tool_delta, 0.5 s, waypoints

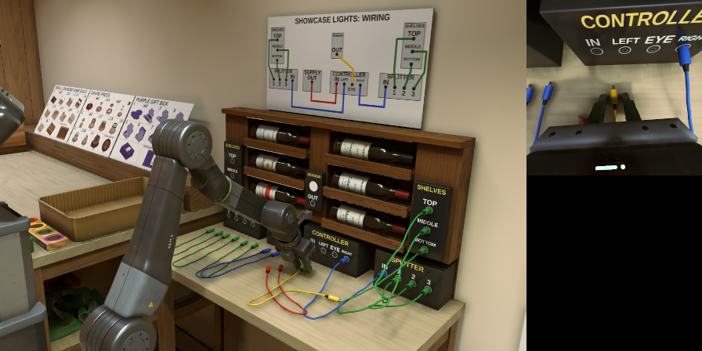R 128 617 1261, 34 85 40, 76 0 -65, 30. Base. Camera 1414, 0 26 97, 100 -1 0

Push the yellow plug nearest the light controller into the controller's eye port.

R501500498500500500470 B500500500
